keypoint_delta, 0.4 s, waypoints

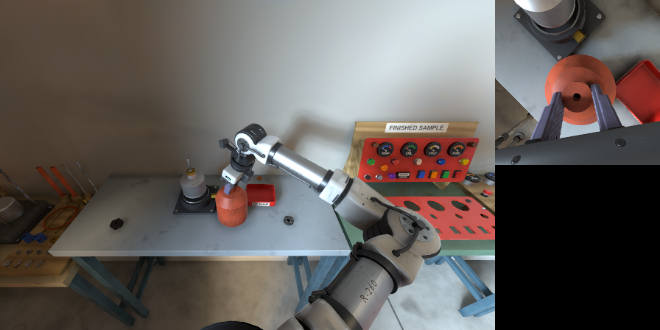R -54 471 469, -28 94 18, 54 0 84, 36. Base. Camera 1473, 0 63 78, 100 0 0

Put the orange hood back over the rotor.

R478355511506499510494499492 B500500500
